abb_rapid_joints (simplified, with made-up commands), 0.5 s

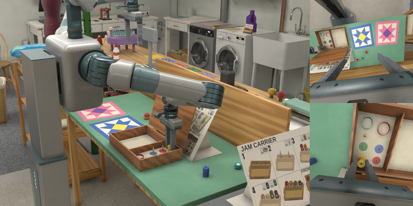R joints 77 35 -110 121 -114 73 -89, 452 -141 59, 0 0 -100, 0 100 0, 28. L joints 136 55 -112 110 120 -97 52, 498 326 510, 0 0 -100, 0 100 0, 128. Torso joints 807. Base. Camera -477 -1597 913, 47 81 -34, 87 -50 0
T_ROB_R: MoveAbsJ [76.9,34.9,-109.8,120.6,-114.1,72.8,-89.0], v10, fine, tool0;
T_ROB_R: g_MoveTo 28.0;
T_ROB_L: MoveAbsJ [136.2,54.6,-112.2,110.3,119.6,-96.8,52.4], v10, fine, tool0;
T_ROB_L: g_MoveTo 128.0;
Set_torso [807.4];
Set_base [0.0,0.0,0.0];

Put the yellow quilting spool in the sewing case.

T_ROB_R: MoveAbsJ [75.5,34.7,-110.4,119.5,-115.7,72.0,-89.2], v30, fine, tool0;
T_ROB_R: g_MoveTo 23.5;
Set_base [-0.1,0.0,0.0];
